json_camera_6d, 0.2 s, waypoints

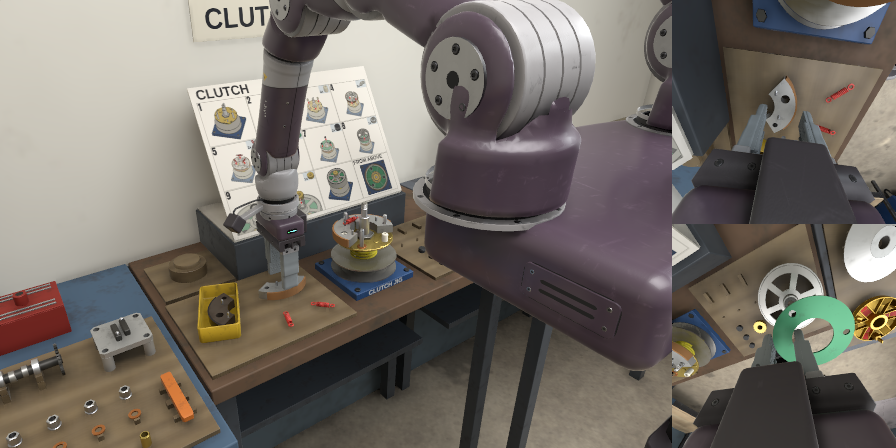R 282 -102 1053, 1 90 44, 93 -18 33, 29. L -97 90 905, 0 89 45, 53 38 -76, 47. Base. Camera 532, -1 -90 -44
{"right": {"position": [0.282, -0.102, 1.053], "rotation": [-0.376, -0.405, 0.833, 0.927, -0.175, 0.333], "gripper": 0.029}, "left": {"position": [-0.097, 0.090, 0.905], "rotation": [0.851, -0.238, 0.468, 0.525, 0.378, -0.762], "gripper": 0.047}, "base": [0.000, 0.000, 0.000]}

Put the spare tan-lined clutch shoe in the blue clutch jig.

{"right": {"position": [0.282, -0.102, 1.053], "rotation": [-0.376, -0.405, 0.833, 0.926, -0.176, 0.333], "gripper": 0.000}, "left": {"position": [-0.096, 0.104, 0.913], "rotation": [0.851, -0.239, 0.468, 0.526, 0.380, -0.761], "gripper": 0.047}, "base": [0.000, 0.000, 0.000]}
